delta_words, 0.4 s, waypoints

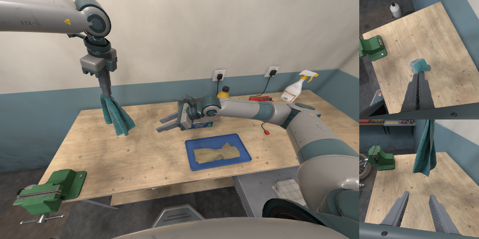R -91 462 374, -82 56 7, 14 9 99, 50. L -307 304 422, -30 95 3, 12 0 99, 2. Base. Head -8 48. Camera 1581, 0 75 67, 100 0 0

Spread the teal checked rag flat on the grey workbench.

R left 26 up 7 near 16 tipaway 4 ccw 6 tipright 1 L right 1 cw 1 open 1 B500499500
